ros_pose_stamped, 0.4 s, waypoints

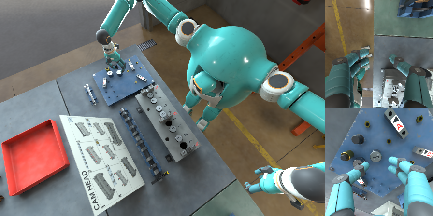R 346 -512 74, -1 1 -100, -48 88 1, 43, tips 0 -31 146, 12 30 147, -12 30 147. L 380 384 211, 0 1 -100, 97 -26 -1, 46, tips 0 33 146, 12 -31 147, -12 -31 147. Base. Camera 597 123 822, -29 -29 -91, -68 73 -1
right_pose: {position: {x: 0.3458, y: -0.5116, z: 0.0741}, orientation: {x: 0.247, y: -0.969, z: -0.005, w: 0.003}}
right_gripper: {position: 0.0434}
right_thumb: {thumb_x: 0.0000, thumb_y: -0.0308, thumb_z: 0.1456}
right_index: {index_x: 0.0115, index_y: 0.0299, index_z: 0.1467}
right_middle: {middle_x: -0.0115, middle_y: 0.0296, middle_z: 0.1470}
left_pose: {position: {x: 0.3804, y: 0.3837, z: 0.2114}, orientation: {x: -0.793, y: -0.609, z: -0.001, w: 0.004}}
left_gripper: {position: 0.0461}
left_thumb: {thumb_x: 0.0000, thumb_y: 0.0327, thumb_z: 0.1458}
left_index: {index_x: 0.0115, index_y: -0.0305, index_z: 0.1467}
left_middle: {middle_x: -0.0115, middle_y: -0.0305, middle_z: 0.1467}
base: {forward: 0.0000, left: 0.0000, turn_left: 0.000}

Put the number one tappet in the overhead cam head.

right_pose: {position: {x: 0.3448, y: -0.5223, z: 0.0621}, orientation: {x: 0.233, y: -0.972, z: -0.003, w: 0.000}}
right_gripper: {position: 0.0433}
right_thumb: {thumb_x: 0.0000, thumb_y: -0.0306, thumb_z: 0.1455}
right_index: {index_x: 0.0115, index_y: 0.0294, index_z: 0.1466}
right_middle: {middle_x: -0.0115, middle_y: 0.0297, middle_z: 0.1469}
left_pose: {position: {x: 0.3801, y: 0.3836, z: 0.2115}, orientation: {x: -0.793, y: -0.609, z: -0.001, w: 0.004}}
left_gripper: {position: 0.0463}
left_thumb: {thumb_x: 0.0000, thumb_y: 0.0327, thumb_z: 0.1459}
left_index: {index_x: 0.0115, index_y: -0.0309, index_z: 0.1468}
left_middle: {middle_x: -0.0115, middle_y: -0.0309, middle_z: 0.1468}
